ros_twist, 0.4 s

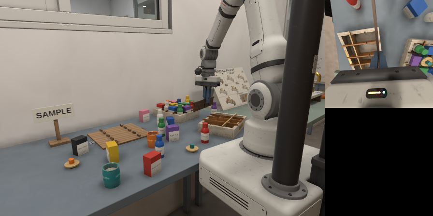R 449 -101 141, -1 5 -100, 92 38 1, 4. Base. Camera -289 583 368, 83 -49 -25, -51 -86 -3

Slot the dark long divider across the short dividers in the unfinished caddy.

twist: {linear: {x: -0.036, y: -0.177, z: -0.069}, angular: {x: 0.03, y: 0.00, z: 0.11}}
gripper: {position: 0.000}
cmd_vel: {linear: {x: 0.000, y: 0.000}, angular: {z: 0.000}}
